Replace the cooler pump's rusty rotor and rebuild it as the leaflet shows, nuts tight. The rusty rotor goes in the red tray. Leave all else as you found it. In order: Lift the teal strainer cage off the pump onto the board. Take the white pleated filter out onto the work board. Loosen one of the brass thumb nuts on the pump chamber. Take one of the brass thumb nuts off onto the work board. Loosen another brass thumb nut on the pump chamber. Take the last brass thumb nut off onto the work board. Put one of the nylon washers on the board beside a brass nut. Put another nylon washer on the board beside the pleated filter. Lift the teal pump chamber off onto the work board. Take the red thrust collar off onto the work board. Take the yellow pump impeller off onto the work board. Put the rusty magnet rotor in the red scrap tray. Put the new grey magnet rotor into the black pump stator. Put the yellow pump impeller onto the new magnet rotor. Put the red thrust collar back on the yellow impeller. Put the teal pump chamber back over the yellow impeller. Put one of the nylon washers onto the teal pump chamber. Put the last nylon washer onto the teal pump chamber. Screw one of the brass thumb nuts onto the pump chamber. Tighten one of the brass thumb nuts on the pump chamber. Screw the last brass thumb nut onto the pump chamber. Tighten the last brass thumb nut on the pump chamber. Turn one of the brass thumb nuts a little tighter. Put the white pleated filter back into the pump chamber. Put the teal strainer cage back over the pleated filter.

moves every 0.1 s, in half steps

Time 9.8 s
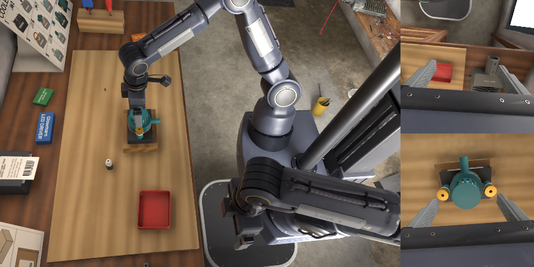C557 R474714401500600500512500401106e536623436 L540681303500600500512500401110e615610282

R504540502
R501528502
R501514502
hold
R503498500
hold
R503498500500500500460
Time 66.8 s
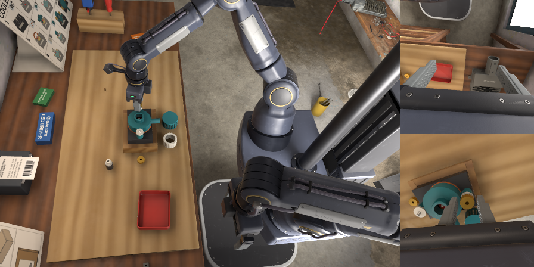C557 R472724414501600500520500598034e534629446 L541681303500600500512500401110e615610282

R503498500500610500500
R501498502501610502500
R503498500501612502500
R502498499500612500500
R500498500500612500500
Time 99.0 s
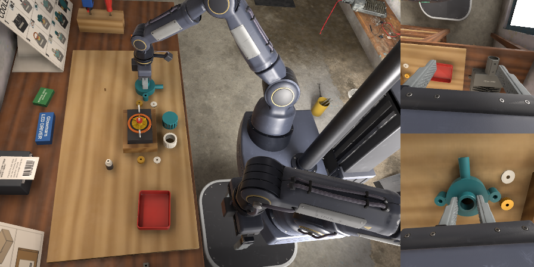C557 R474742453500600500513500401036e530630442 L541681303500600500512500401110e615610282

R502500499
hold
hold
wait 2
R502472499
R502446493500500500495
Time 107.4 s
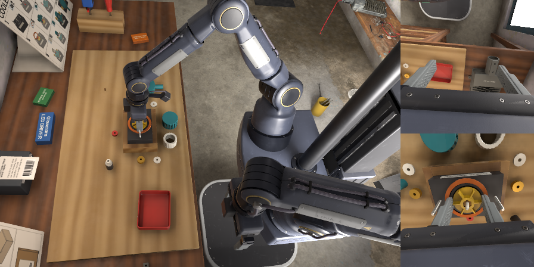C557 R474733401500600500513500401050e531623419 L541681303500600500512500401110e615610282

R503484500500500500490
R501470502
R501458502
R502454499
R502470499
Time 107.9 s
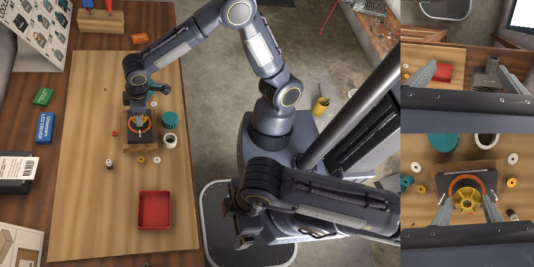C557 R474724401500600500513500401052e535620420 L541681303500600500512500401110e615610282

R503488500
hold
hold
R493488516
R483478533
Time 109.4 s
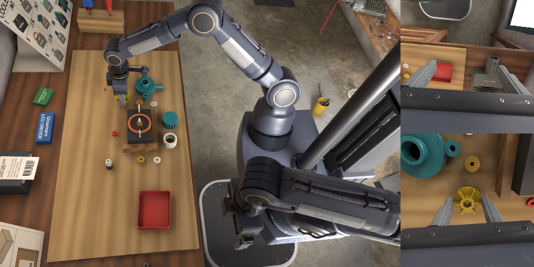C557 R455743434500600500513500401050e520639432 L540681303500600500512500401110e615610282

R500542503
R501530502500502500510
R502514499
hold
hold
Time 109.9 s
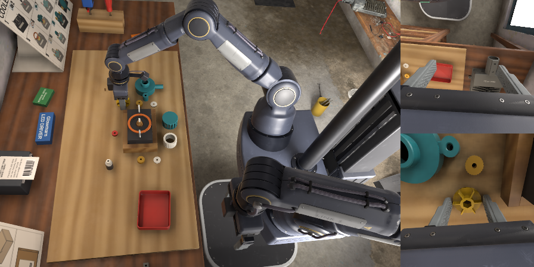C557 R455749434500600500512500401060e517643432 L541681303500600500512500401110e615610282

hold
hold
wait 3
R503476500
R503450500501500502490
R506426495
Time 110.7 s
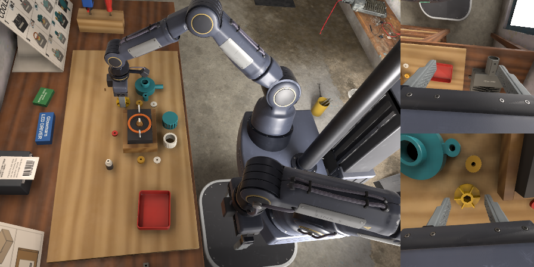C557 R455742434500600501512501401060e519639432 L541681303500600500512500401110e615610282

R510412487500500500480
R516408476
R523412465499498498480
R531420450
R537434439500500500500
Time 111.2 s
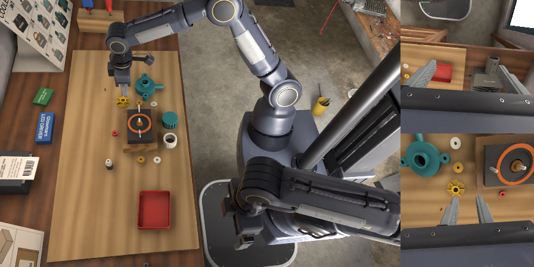C557 R461719425500600500513500401030e530626429 L541681303500600500512500401110e615610282

R542450430
R549462422
R550482420e531474468
R547502420500500500497e521482466
R533538446
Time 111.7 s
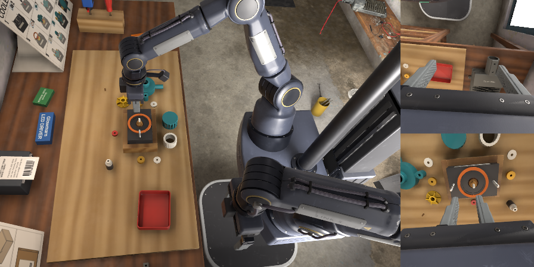C557 R473714404499600501513501401030e539617422 L541681303500600500512500401110e615611282

R516568473
R508578491499500498500
R504562499
R503546500
R503532500
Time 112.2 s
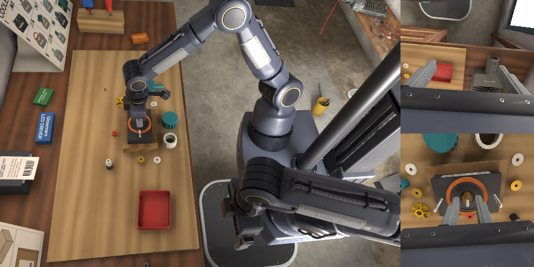C557 R474731402500600500513500401027e532622418 L541681303500600500512500401110e615611282

R501516502
hold
hold
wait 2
R502498499500500500472
hold
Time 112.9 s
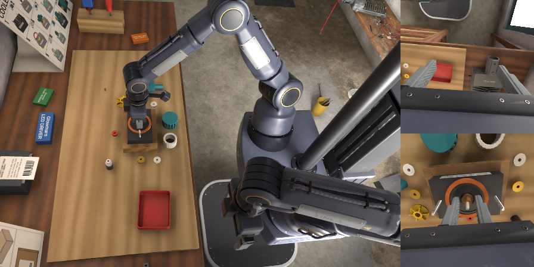C557 R474733402500600500513500401027e531623418 L541681303500600500512500401110e615611282

hold
hold
hold
hold
R501496502
R501484502
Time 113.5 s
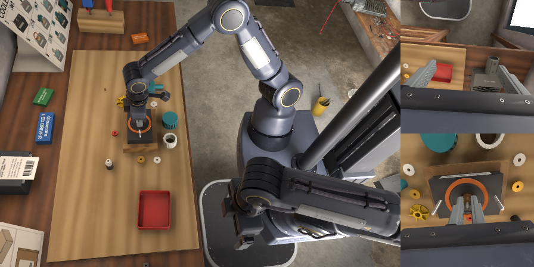C557 R474733401500600500513500401012e531623418 L541681303500600500512500401110e615611282

R501466502
R503448500
R503438500
R501436502
R501442502
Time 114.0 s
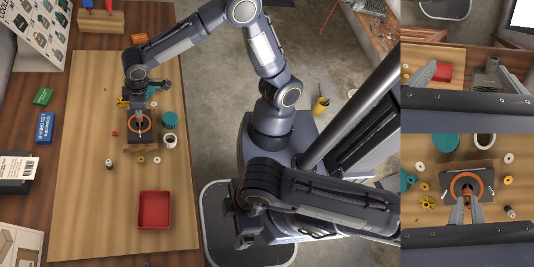C557 R474717402500600500513500401012e538618420 L541681303500600500512500401110e615611282

R503466500
hold
hold
hold
R507488481
R512480456
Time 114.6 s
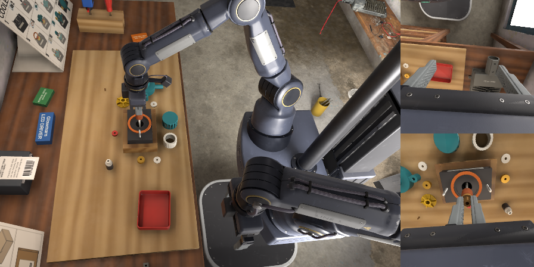C557 R475714400500600500513500401012e540617420 L540681303500600500512500401110e615611282

R520480428
R524488408
R527494399
R528498397
R528504397
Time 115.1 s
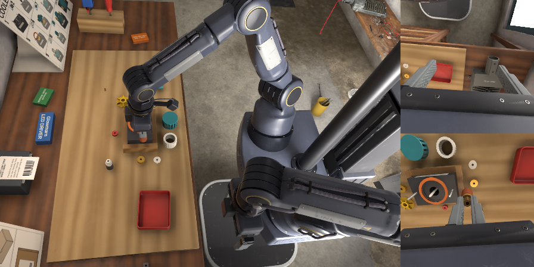C557 R481711375500600500513500401012e541616409 L541681303500600500512500401110e615611282

R526508401
R528512397
R529514402
R528520403
R525528405
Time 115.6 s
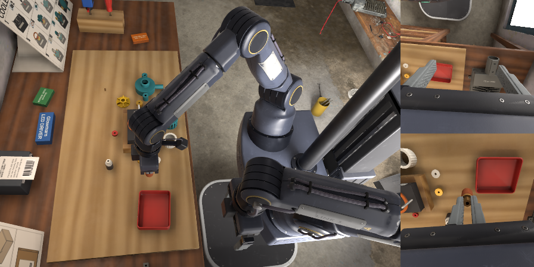C557 R488715347500600501513501401012e539620393 L541681303500600500512500401110e615611282

R524540411
R522552418
R517556443
R511552470
R504530489
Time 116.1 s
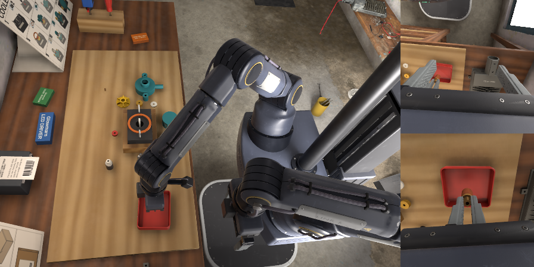C557 R492729329500600501513500401012e537629378 L541681303500600500512500401110e615611282

R502510499
hold
hold
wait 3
R501498504
hold
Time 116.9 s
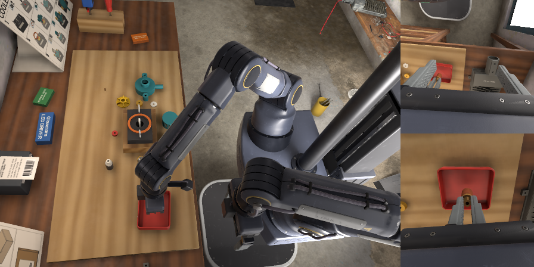C557 R492731328500600500513500401012e536630378 L541681303500600500512500401110e615611282

hold
hold
R503518503
R504536502
R501538502
R501532502500500500516
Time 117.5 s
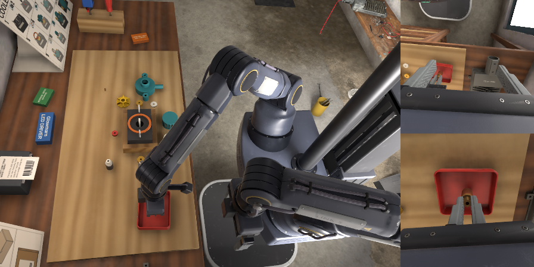C557 R492737328500600500513500401012e535633376 L541681303500600500512500401110e615611282

R501516502
hold
hold
hold
hold
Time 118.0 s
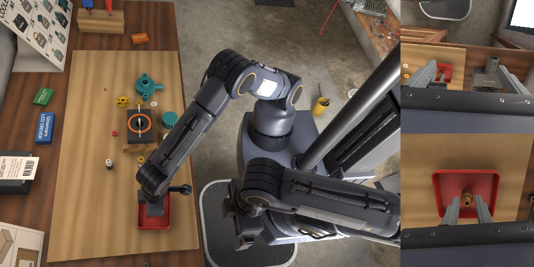C557 R492739328500600500513500401028e534634376 L541681303500600500512500401110e615611282

R500474506
R493452511
R463456534
R436478560
R422492575
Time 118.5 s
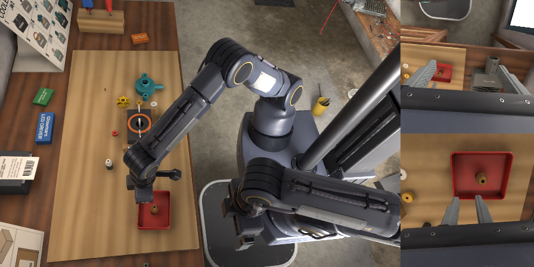C557 R485732336500600500513500401028e532631382 L541681303500600500512500401110e615611282

R419496574
R422498572
R419500574500502503500
R422502575
R426504571
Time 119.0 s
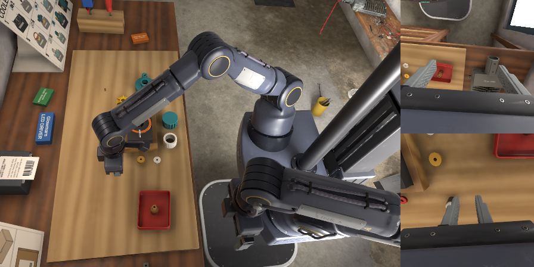C557 R460732358500600500512500401028e522637392 L541681303500600500512500401110e615611282

R437508559
R453510543500500500500
R475508524
hold
hold
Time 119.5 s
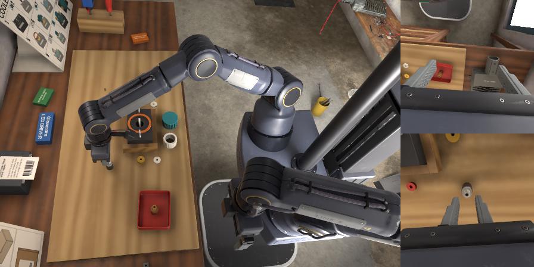C557 R451734365500600500512500401028e516644396 L541681303500600500512500401110e615611282

hold
R501498502
R503506503500508500500
R508520503500520500500
R510528502500522500500
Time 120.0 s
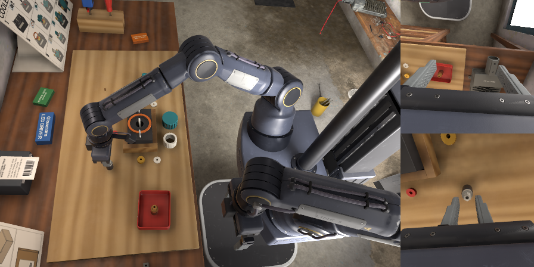C557 R452737366500600500503500400028e516644396 L541681303500600500512500401110e615611282

R505526503
R503518503
R501508502
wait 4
R501498502500500500472
hold
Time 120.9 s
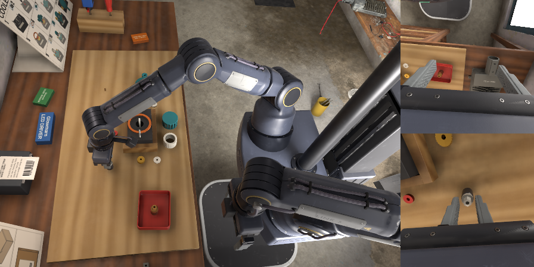C557 R452740366500600500500500400028e516645395 L541681303500600500512500401110e615611282

hold
hold
hold
hold
hold
hold
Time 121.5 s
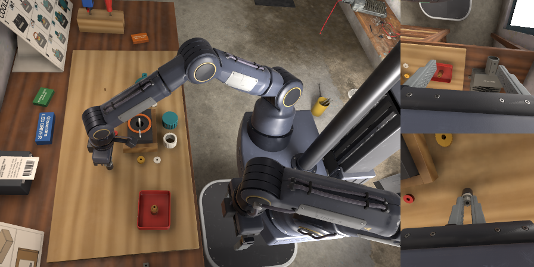C557 R452740366500600500500500400012e516645395 L541681303500600500512500401110e615611282

R503486503
R505460506500498500500
R515438521500496500500
R530426545500494500500
R540428566500494500500
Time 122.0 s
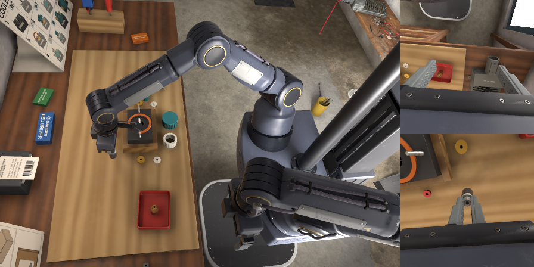C557 R457726373500600500504500400012e521636400 L541681303500600500512500401110e615611282

R546436576500492500500
R550446581499492498500
R551454585499492498500
R551462585502494499500
R549472579502494499500
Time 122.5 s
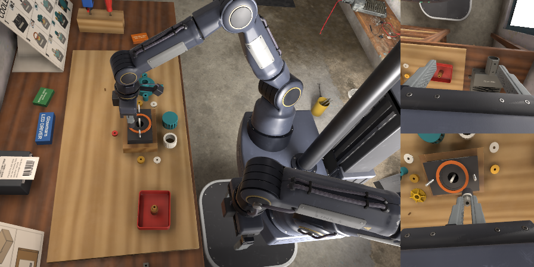C557 R470713395500600500510500401012e535620416 L541681303500600500512500401110e615611282

R540488563
R521512534500498500500
R509520513
hold
hold
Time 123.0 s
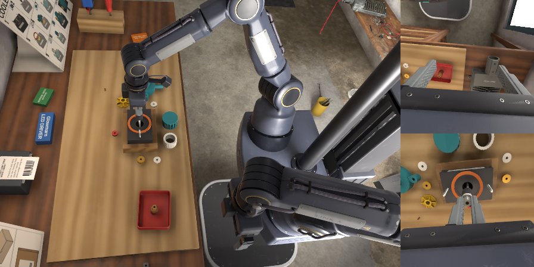C557 R474715402500600500512500401012e539617422 L541681303500600500512500401110e615611282

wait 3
R502498499
hold
R502500499
hold
hold
R501500502
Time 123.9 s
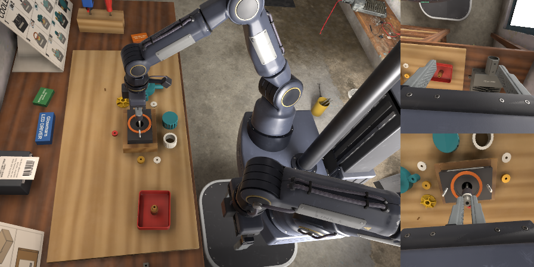C557 R474716401500600500512500401012e539617422 L541681303500600500512500401110e615611282

R501502502
R500506500
R503510500
R503508500
hold
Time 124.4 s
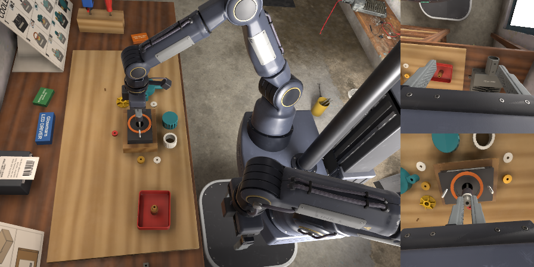C557 R474718401500600500512500401012e538618421 L541681303500600500512500401110e615611282

hold
hold
R502520499
R502542499
R500552500
R500552500
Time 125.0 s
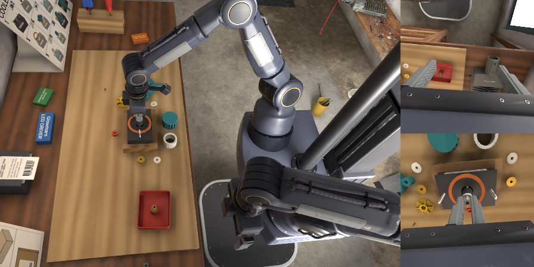C557 R474725401500600500512500401012e535621420 L541681303500600500512500401110e615611282

R503544500
R503530500500498500516
R503516500
R502502499500500500500
hold
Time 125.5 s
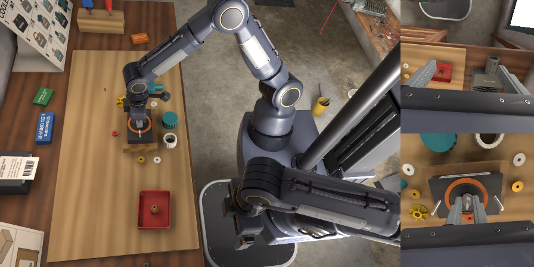C557 R474733401500600500513500401025e531623419 L541681303500600500512500401110e615611282

R501498502
hold
hold
hold
R501478502
R501454502
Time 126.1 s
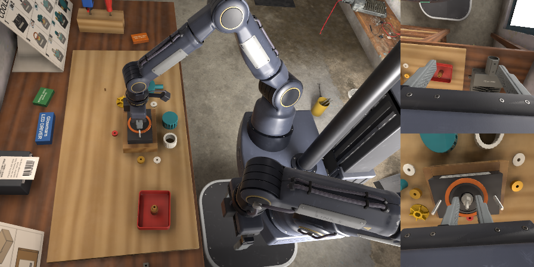C557 R474731401500600500513500401028e532623420 L540681303500600500512500401110e615611282

R500434503
R495428512500500500513
R480462538
R464502565500500500525
R456528577500502500500
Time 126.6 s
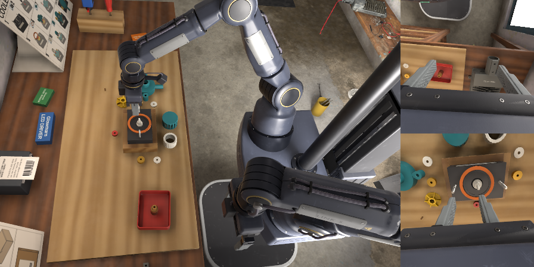C557 R469720409500600500513500401048e535621424 L541681303500600500512500401110e615611282

R457536579500502500513
R458540578
R460544573
R464550565
R470554554
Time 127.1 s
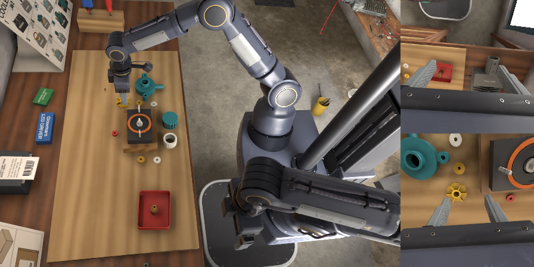C557 R457732429500600500512500401061e524632431 L541681303500600500512500401110e615611282

R483552536
R491546518
R498526504
hold
hold
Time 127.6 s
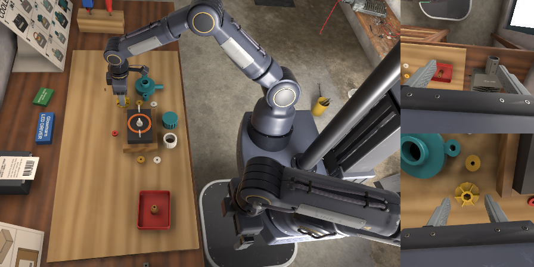C557 R455742434500600500512500401061e520639433 L541681303500600500512500401110e615611282

hold
R501516502
R501532502
R502532499
R502524499
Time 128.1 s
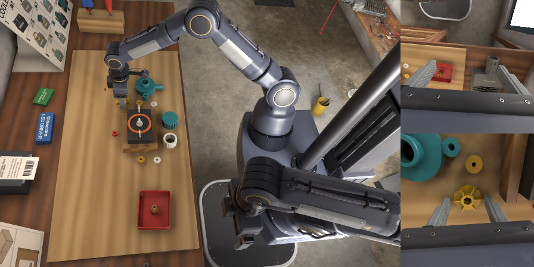C557 R455747435500600500512500401061e518642433 L541681303500600500512500401110e615611282

R503514500
hold
hold
R502498499500500500460
R500498500500500500460
R501498502500500500460
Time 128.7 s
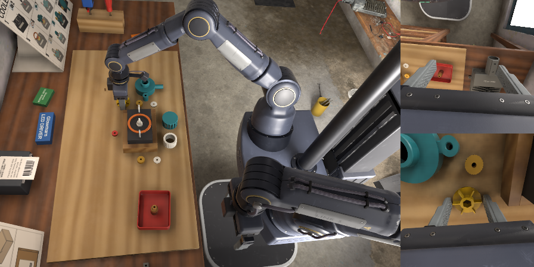C557 R455749435500600500512500401051e517643433 L541681303500600500512500401110e615611282

R503498500500500500460
R503498500500500500490
R502498499500500500490
R500494500500500500490
R502476499
R505454496
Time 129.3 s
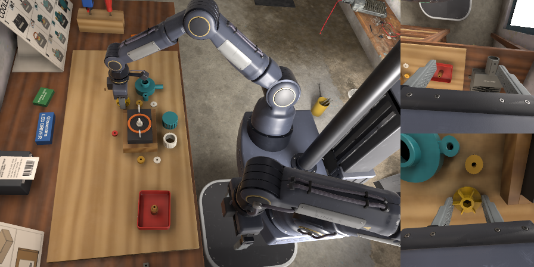C557 R455747434500600500512500401050e518642433 L540681303500600500512500401110e615611282

R511430488
R516416476
R524420461500498500500
R532426449
R539434438
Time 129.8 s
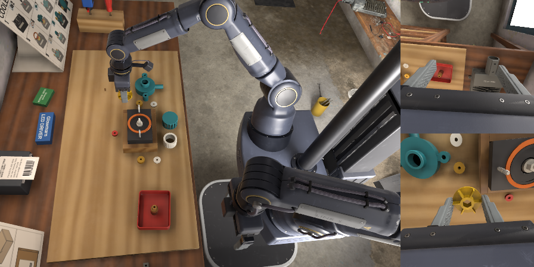C557 R460727426500600500513500401050e528628429 L541681303500600500512500401110e615611282

R542444432
R543454427500498500500
R544466425
R544486428
R541506437
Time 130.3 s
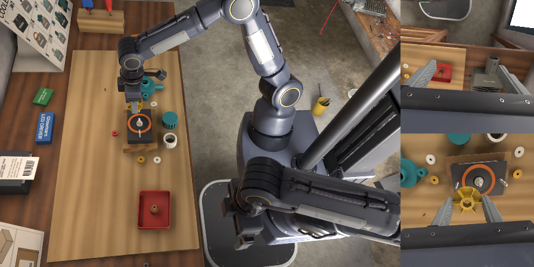C557 R471716406499600500514500401050e537619423 L541681303500600500512500401110e615611282

R524534461
R510556487
R501554502
R500538503
R503518500
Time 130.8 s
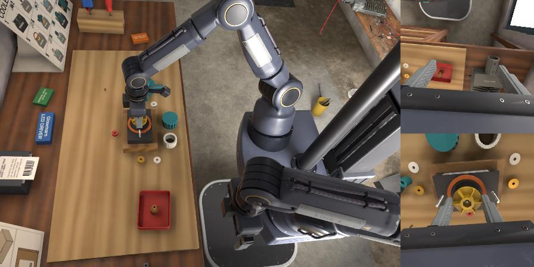C557 R474728401500600500514500401050e533622420 L540681303500600500512500401110e615611282

R503504500
hold
hold
R501500502
R501502502
R501504502
